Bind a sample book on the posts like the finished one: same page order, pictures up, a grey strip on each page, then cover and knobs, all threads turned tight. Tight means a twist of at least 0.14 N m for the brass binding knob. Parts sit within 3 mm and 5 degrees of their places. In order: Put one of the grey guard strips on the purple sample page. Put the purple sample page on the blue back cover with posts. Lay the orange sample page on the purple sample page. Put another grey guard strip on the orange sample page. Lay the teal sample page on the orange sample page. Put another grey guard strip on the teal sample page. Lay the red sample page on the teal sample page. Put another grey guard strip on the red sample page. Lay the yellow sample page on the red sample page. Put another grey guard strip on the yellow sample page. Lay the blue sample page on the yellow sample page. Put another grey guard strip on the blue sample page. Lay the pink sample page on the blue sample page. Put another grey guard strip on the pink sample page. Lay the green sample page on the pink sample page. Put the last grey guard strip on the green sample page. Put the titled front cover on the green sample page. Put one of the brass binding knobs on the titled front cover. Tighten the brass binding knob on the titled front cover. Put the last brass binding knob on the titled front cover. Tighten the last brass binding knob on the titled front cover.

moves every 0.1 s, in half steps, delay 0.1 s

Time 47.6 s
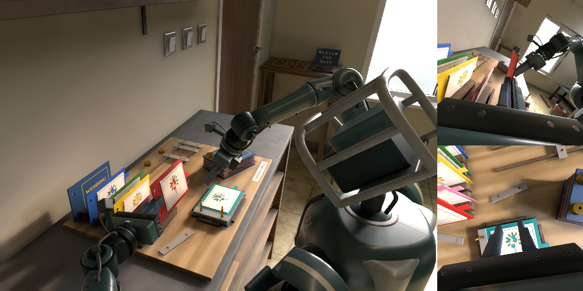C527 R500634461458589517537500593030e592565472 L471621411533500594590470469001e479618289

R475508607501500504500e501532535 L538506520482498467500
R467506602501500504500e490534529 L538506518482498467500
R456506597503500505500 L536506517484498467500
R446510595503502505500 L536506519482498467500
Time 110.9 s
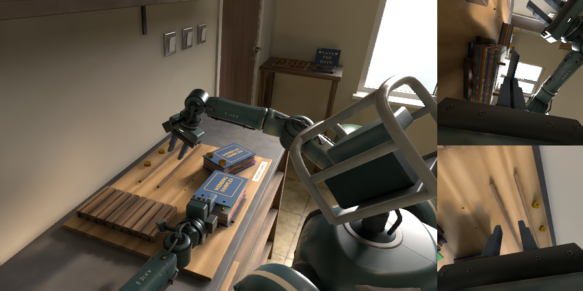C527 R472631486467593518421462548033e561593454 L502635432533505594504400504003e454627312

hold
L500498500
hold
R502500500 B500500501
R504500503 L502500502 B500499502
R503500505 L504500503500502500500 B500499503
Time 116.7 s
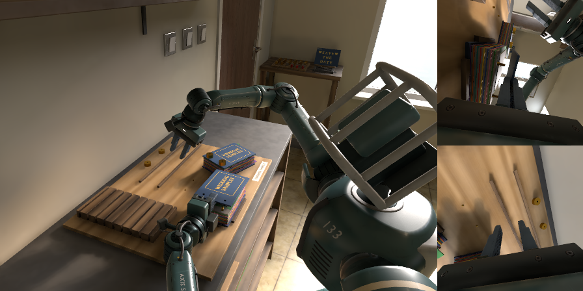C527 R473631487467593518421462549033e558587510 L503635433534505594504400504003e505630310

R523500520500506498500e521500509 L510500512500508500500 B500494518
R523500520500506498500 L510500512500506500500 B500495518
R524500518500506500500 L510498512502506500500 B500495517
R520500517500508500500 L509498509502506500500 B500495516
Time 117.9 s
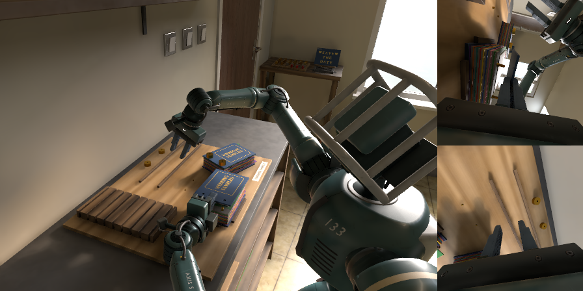C527 R473631487467593518421462548033e552592518 L503635433534505594504400504003e513630313

R511500508500504500500 L503500505 B500498508
R511500508 L503500505500502500500 B500498507
R507500507500502500500 L503500505500502500500 B500498506
R505498505 L504500503 B500498505
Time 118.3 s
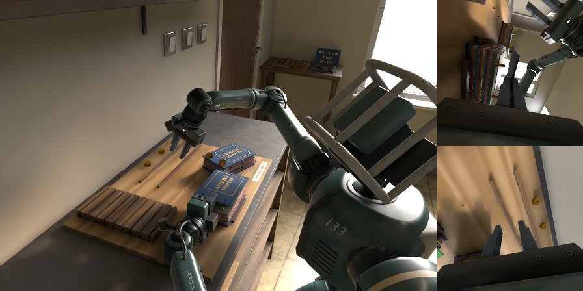C527 R473631487467593518421462548033e552593519 L503635433534505594504400504003e514630313

R505498505500502500500 L502500502500502500500 B500498504
L502500502 B500499503
R502502502
R502500500
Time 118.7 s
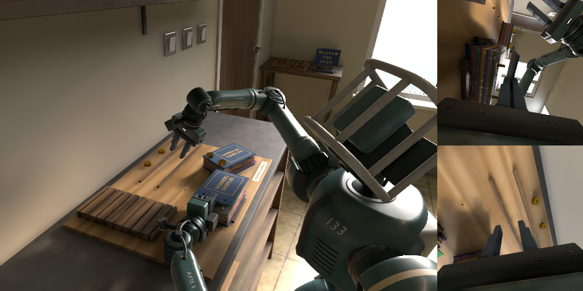C527 R473631487467593518421462548033e551594519 L503635433534505594504400504003e515630313

R502500500
hold
L500498500
hold
hold
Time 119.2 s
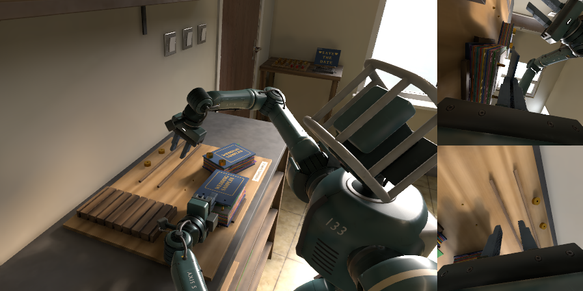C527 R473631487467593518421462548033e551594520 L503635433534505594504400504003e515630313

hold
R492490503498500498500
R479484509497500493500e481498491
R453502520492500485500
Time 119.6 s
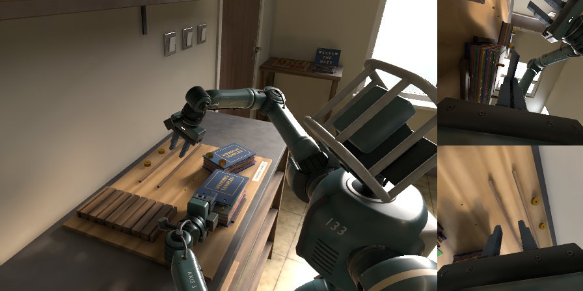C527 R471629488469594517420465549033e549593518 L503634433534505594504400504003e515630313

R429528528487500478500
R419540533486500474500
R419540533487500476500
R429536528489500480500
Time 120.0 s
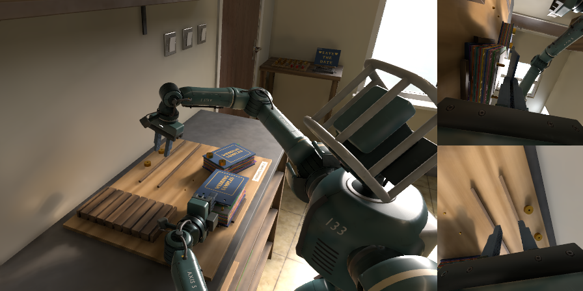C527 R457635494485599508416483551033e538592512 L503634433534505594504400504003e515630313

R440530524490500482500e424524441
R449528521492500485500
R464534515495500489500
R479534507497500493500
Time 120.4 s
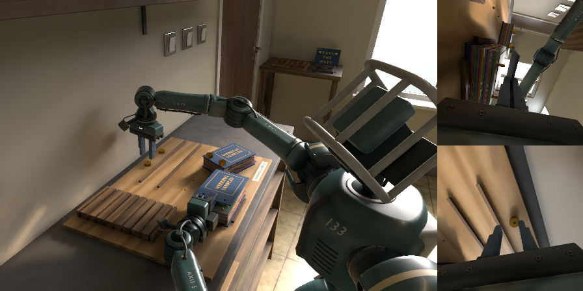C527 R444643499499600501415499552033e519598496 L503635433534505594504400504003e515630313

R491520505
R496506501
hold
R500500500
R502500502
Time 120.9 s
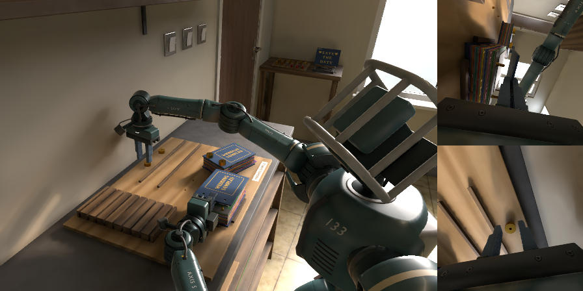C527 R443646499500600500415500552033e517599494 L503634433534505594504400504003e515630313

R507502507 L495506493
R510504512 L492510489500498498500
R507512509 L493508493
R504522503 L498502498
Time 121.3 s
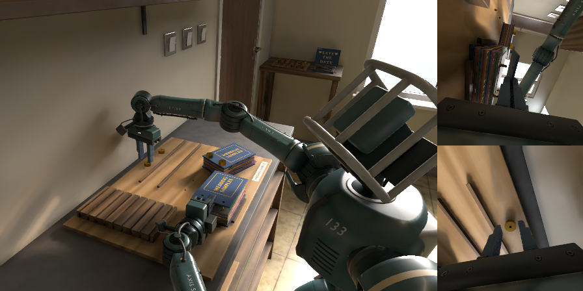C527 R444646501500600500415500552033e519600497 L502636432533505594503400504003e515631312

R500526500
R500520500
R500510500
hold
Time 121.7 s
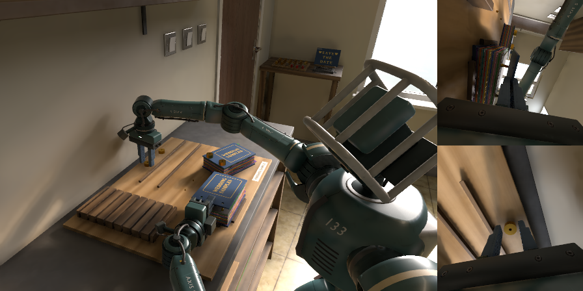C527 R445651501500600500415500552033e519601498 L502636432533505594503400504003e515631312

hold
R500500500500500500484
hold
hold
hold
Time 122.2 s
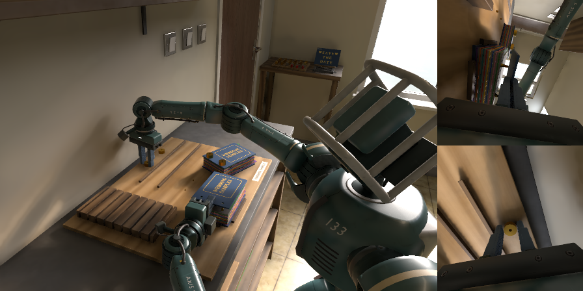C527 R444651501500600500415500552025e519601498 L502636432533505594503400504003e515631312

hold
R500500500500500500492
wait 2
L500508500502500500500
L498516500504500503500
L498518502
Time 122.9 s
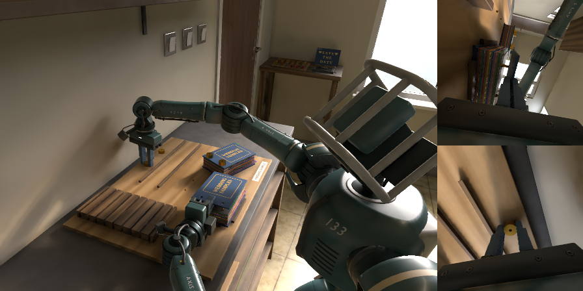C527 R444651501500600500415500552024e519601498 L502637432533504594504400503003e516633312

L500514502
L500508500
hold
hold
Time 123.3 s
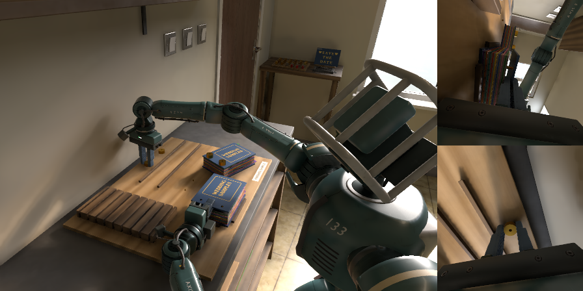C527 R445651501500600500415500552024e519601498 L501639432533503594504400502003e516634313

L500500500500500500500
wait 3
R500482498 L500500500500500500510
R507464491500496500500 L500500500500500500506
R527460464500484500500
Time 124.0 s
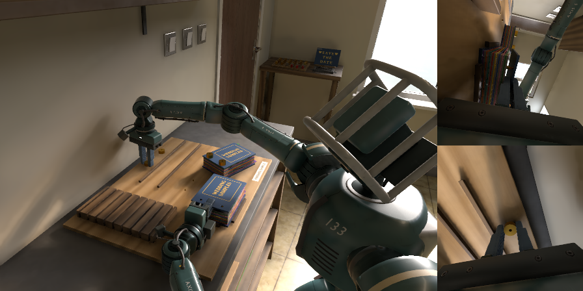C527 R445649501500600500414500552024e519600498 L501638432533503594504400501011e516634312

R548468436500474500500 L498502498498502500500
R560472420500468500500 L495500489
R564478416498466498500 L491500477498500502500
R565480414498466498500 L487500466
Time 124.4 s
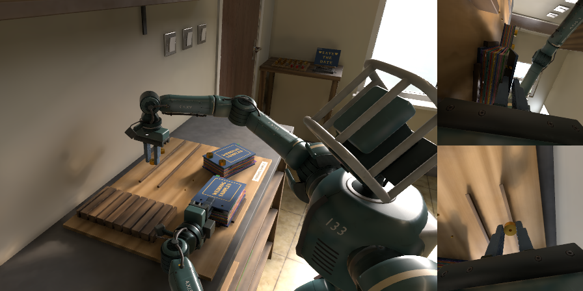C527 R453642489499600501407499537024e526596504 L501638431534503594504400502008e516634312

R563480414498466498500e521484511 L484498457500500500540
R563480414500466498500e516482504 L480492441498500500540
R565480414500466498500e510484501 L479484424496500501539
R565480414498464498500e505484497 L478472414494500501500
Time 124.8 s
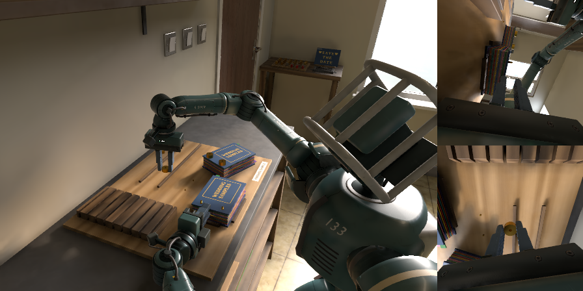C527 R467638471500600501401500512024e531593507 L498637421533505594504400503020e518633306

R563480414498464498500 L479464408492500501500
R563480414498466498500 L479462406492500501500
R565480414500466500500 L479462406492500503500
R563482416500466500500 L479462408490500503500
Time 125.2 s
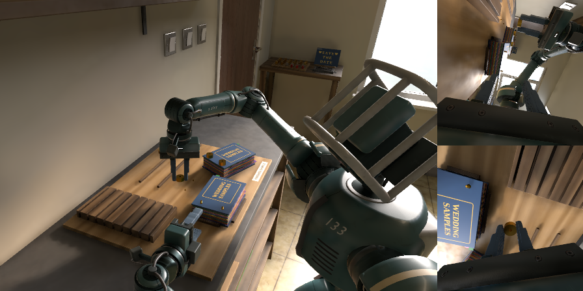C527 R482633450500600500402500482024e531589504 L493629399532511594505401510050e526624291

R560482422498468498500e490472470 L480464412490500501500
R547486438498474498500 L486472431
R533490456498476498500 L490480454496500501500
R515496478500450498500 L493490479
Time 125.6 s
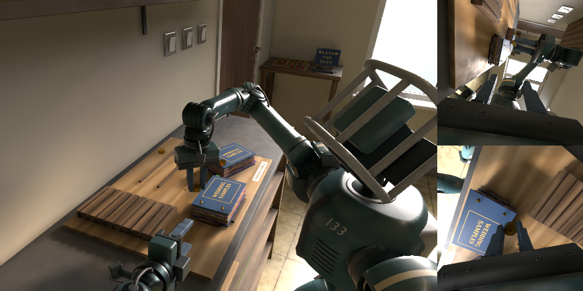C527 R493630436500600500407500463024e529584500 L489623383532516593506401515050e531620286

R503498494500420500500 L497496493
R498500500498406500500e492516503
R500500500500404500500
R500500500500402500500
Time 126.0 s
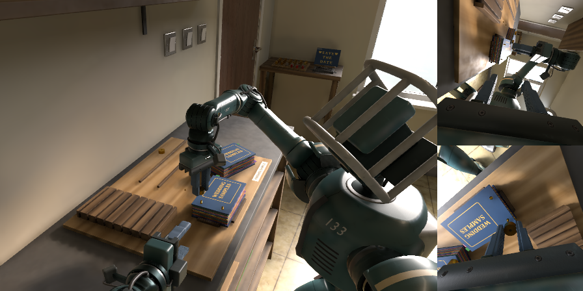C527 R495629433501600500438500421024e527586499 L488621380532518593507402516050e531618285

R500500500500402500500e492516503
R500500502500402500500
R500500500500402500500
R500500500500404500500e492514499
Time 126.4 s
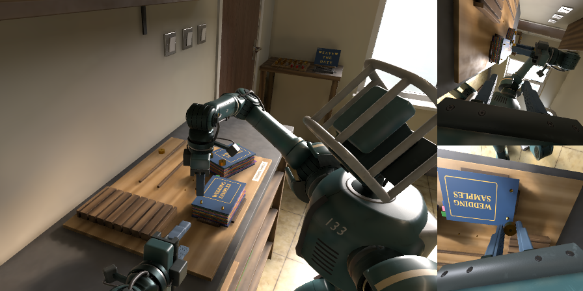C527 R495629433500600500508500400024e525590499 L488621380532518593507402516050e531618285

R500500500500410500500
R500500500500442500500
R500500500 L500500500
hold
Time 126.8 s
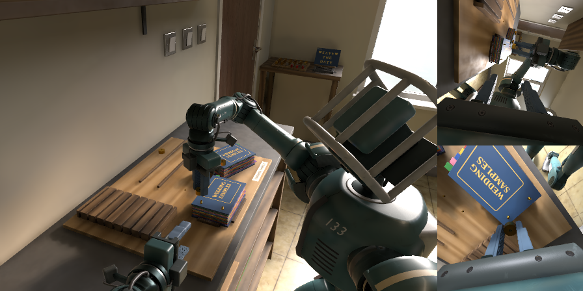C527 R495629433501600500563500422024e523593499 L488621380532518593507402516050e531619285

R500498498500500500500
R500502500
R501516504
R503530508
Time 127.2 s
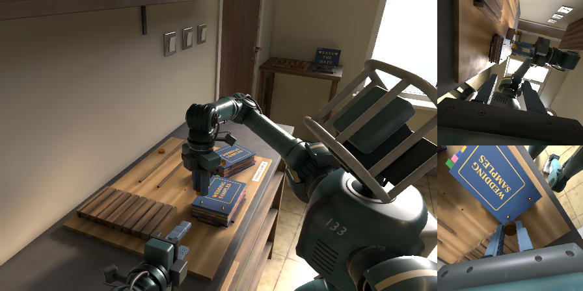C527 R495631433501600500564500423024e523594499 L489621380532518593507402516050e531619285

R505534509
R503530507
R502522502
R500516500e503500505
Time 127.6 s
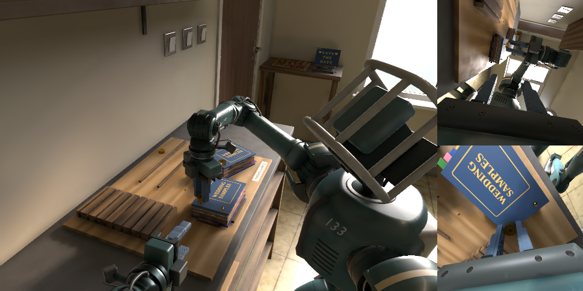C527 R496636435501600500564500423024e524597501 L489621380532518593507402516050e531619285

R500512500
R500508500
hold
hold
R500506500500546500500
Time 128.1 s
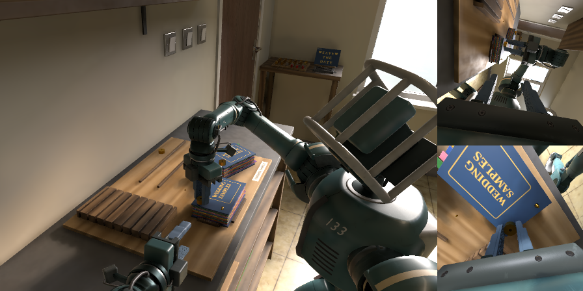C527 R496638434501600500564500423024e524597502 L489621380532518593507402516050e531619285

R500506500500592500500
R500504502500610500500e508486501
R500504502500612500500
R500504502500614500500e508482499
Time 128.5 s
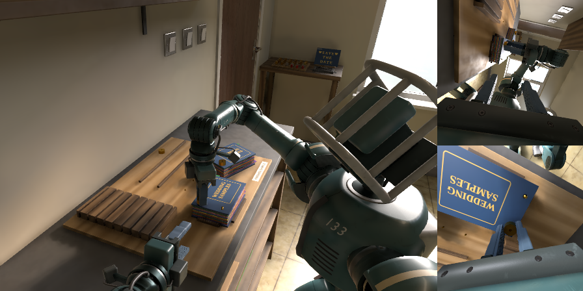C527 R496638434500600500506500400024e525594502 L489621380532517593507402516050e531619285

R499504504500614498500
R499504504500612498500
R499504504500612498500e510482499
R499504504502614498500
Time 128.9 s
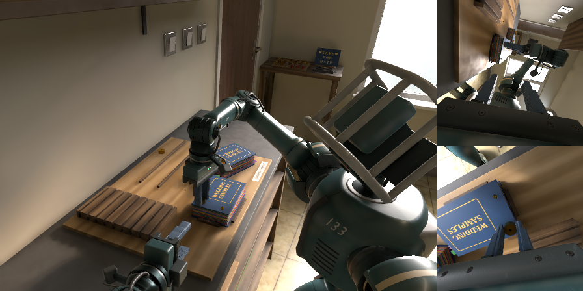C527 R496638434500600499430500429024e527590502 L489621380532517593507402516050e531619285

R501504506502614498500
R501504506502614498500e510480497
R501504506502614498500
R503502507502612498500
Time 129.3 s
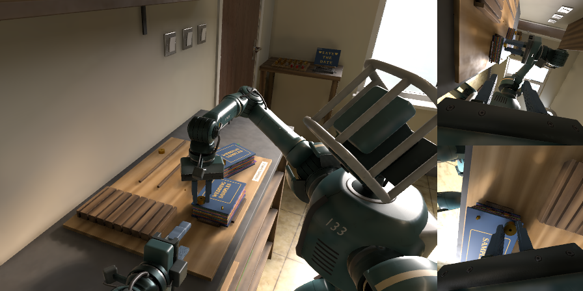C527 R495638434500600499400500505024e529586501 L488621380532517593507402516050e531619285

R503502505502612498500e511480495
R503502505502614498500
R503502505500614498500e513476494
R505502505500612498500
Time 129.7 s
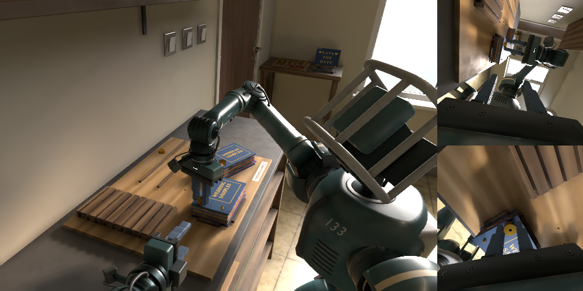C527 R495638434499600500437500578024e531582500 L488621380532517593507402516050e531619285

R505502505500614498500
R505502505501612496500e513476492
R505502505500612498500
R504502503500612498500
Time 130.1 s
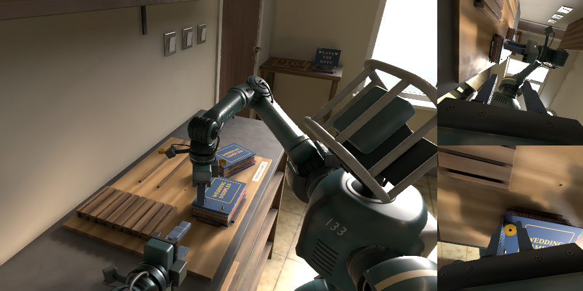C527 R495638434500600500516500599024e534577498 L488621380532517593507402516050e531619285

R504502503500612498500
R504500503500614498500e505490495
R504500501500614498500e498504502
R504500501500612498500
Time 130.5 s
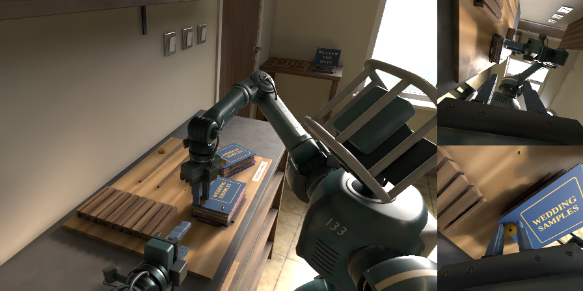C527 R495638434500600500578500563024e536574497 L489621380532517593507402516050e531619285

R502500500500604498500
R502500500500566500500
hold
hold
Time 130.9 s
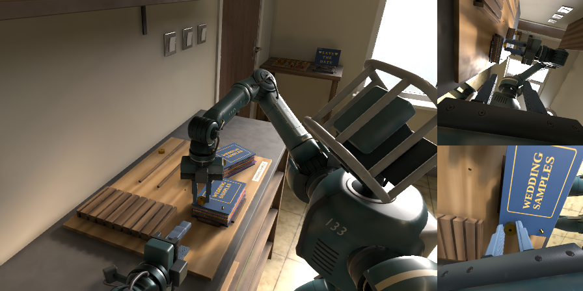C527 R496638434500600500600500498024e537573496 L489621380532518593507402516050e531619285

hold
R500500500500454498510
R500500500500408498508
R500500500500390500500
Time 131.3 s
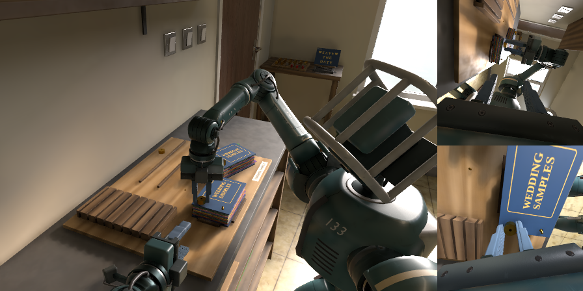C527 R496638434501600500599499510025e536574496 L489621380532518593507402516050e531619285

R500500500500388500500
R500500500500390500500e489522508
R500500500500390500500
R500500498500388500500
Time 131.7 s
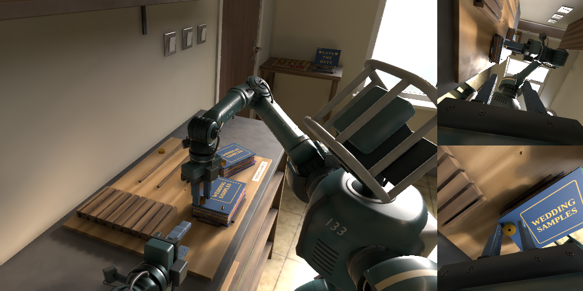C527 R496638435500600500551500586032e532581499 L488621380532518593507402516050e531619285

R500502500500388500500e489520507
R500500500500388500500
R500500500500388500500
R500500500500390500500e491518505
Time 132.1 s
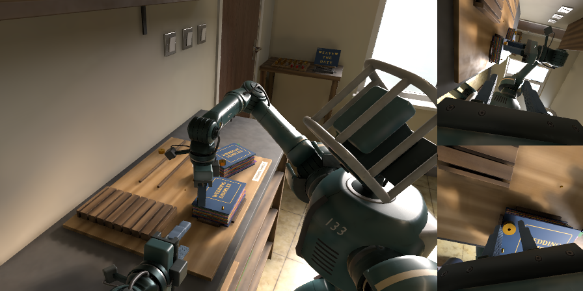C527 R496638435500600500470500595032e529586501 L489621380532518593507402516050e531619285

R500500500500390500500
R500500498500388500500
R500502500500388498500e492518503
R500500500500388498500
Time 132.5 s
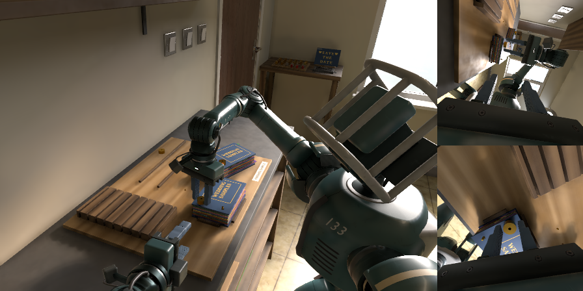C527 R496638435500600500414500551032e528589501 L489621380532518593507402516050e531619285

R500498500500388500500
R500500500498388500500e493516503
R500502500500390500500
R500500500500390500500
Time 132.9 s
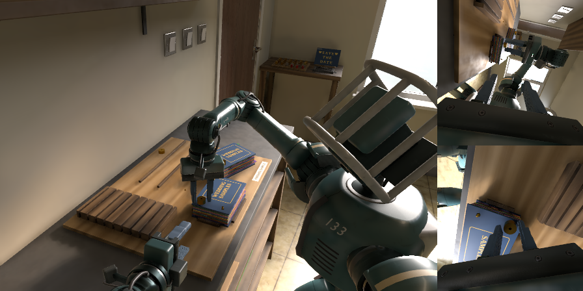C527 R496638435501600500408501460032e526593502 L488621380532518593507402516050e531619285

R500500498500390500500e494514501
R500500500500388500500
R500500500500388500500
R500500500500390500500e494514501
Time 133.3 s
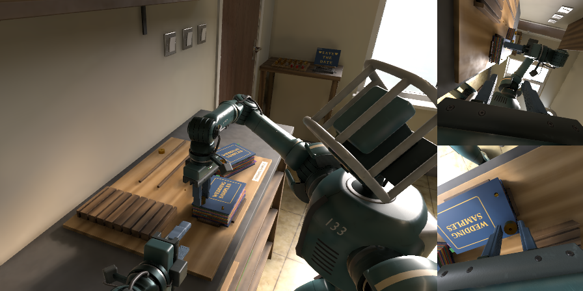C527 R496638435500600500469500405032e524597502 L489621380532518593507402516050e531619285

R500500500500390500500
R500500500500388500500
R500502500500402500486e496510499
R500500500500480500500
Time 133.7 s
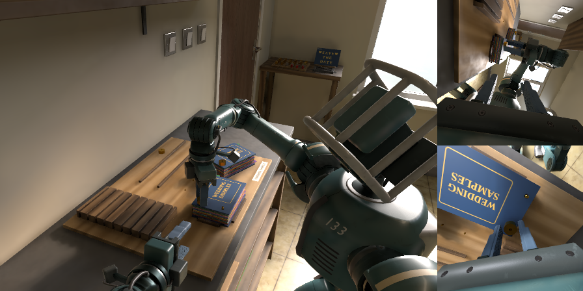C527 R496638435501600500548500412032e523600502 L488621380532518593507402516050e531619285

R500500500500566500500
R500500500500604500500
R500500500500612500500e508482501
R500500500500612500492
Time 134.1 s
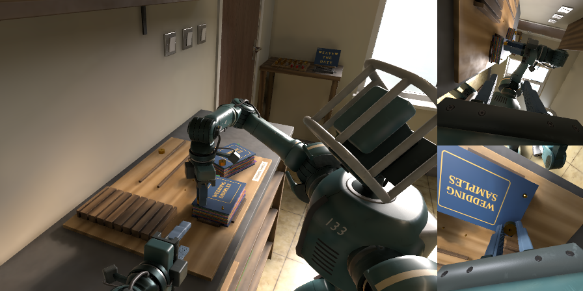C527 R496638434500600500515500401024e523599502 L489621380532518593507402516050e531619285

R500500502500610500500
R500500502500612500500e508482499
R500500502500612500500
R500500502500612500500
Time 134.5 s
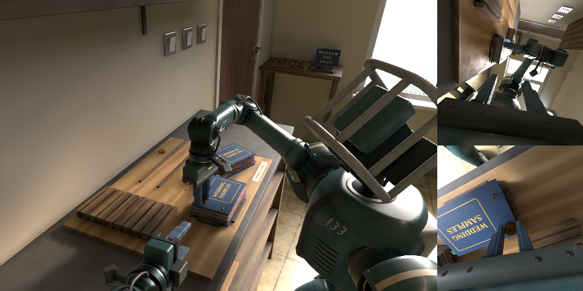C527 R496638434500600500437500423024e525595502 L488621380532517593507402516050e531618285

R502500502500612498500e510482499
R502500502500612500500
R502500502500612500500
R502500502500610498500e508480497
